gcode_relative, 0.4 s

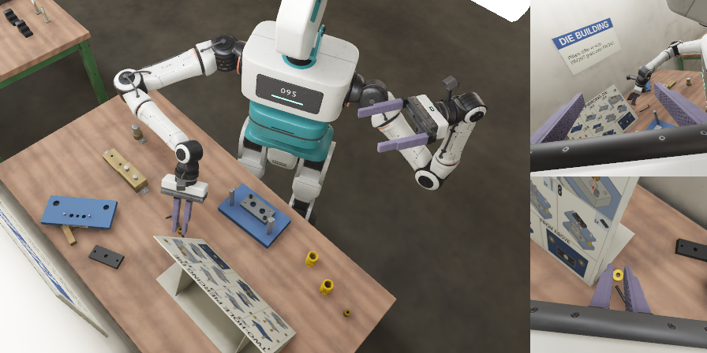R 551 -193 105, 54 5 -84, 9 -100 0, 18. L 282 251 491, 51 -85 -15, -85 -47 -22, 128. Base. Camera 1012 154 1283, -53 -12 -84, -32 94 7

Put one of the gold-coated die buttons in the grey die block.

T1 G91 G1 X-55.5 Y66.2 Z34.5 A-0.3 B0.0 C6.1 S0.0
